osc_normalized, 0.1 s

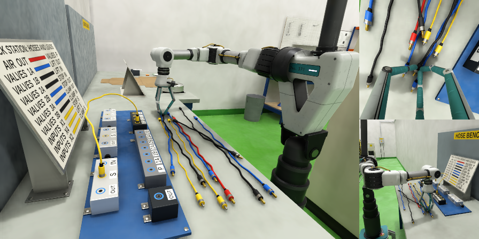R 465 -452 17, 0 0 -100, 99 -14 0, 6, tips 0 -12 199, 4 7 198, -6 7 198. Base. Camera 682 523 354, -29 -89 -35, -96 29 6

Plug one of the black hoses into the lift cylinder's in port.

[-0.019, 0.023, 0.000, 0.000, 0.000, 0.000, 1.00, 0.000, -0.015, 0.006, 0.015, 0.012, 0.008, -0.018, 0.011, 0.011, 0.000, 0.000, 0.000]
